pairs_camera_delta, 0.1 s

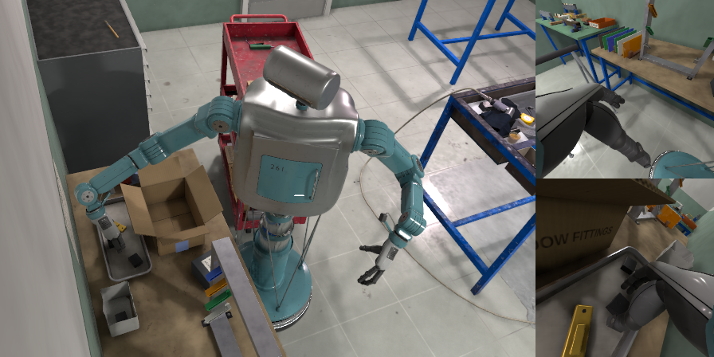R -552 224 1755, -5 54 84, 59 69 -41, 57, tips 15 11 124, 21 83 126, 4 83 125. L 320 290 1630, -63 33 70, 12 -86 50, 96, tips 15 12 123, 21 -106 124, 4 -106 125. Base. Camera 1526, 11 -67 -73

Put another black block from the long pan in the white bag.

R: position x=+0 y=+1 z=+2 rotation rx=+0.0 ry=-0.1 rz=+0.1 grip=+1 thumb thumb_x=+0 thumb_y=+0 thumb_z=+0 index index_x=+0 index_y=+0 index_z=+0 middle middle_x=+0 middle_y=+0 middle_z=+0 | L: position x=+0 y=+0 z=+0 thumb thumb_x=+0 thumb_y=+0 thumb_z=+0 index index_x=+0 index_y=+0 index_z=+0 middle middle_x=+0 middle_y=+0 middle_z=+0 | base forward=+0 left=+0 turn_left=+0.0
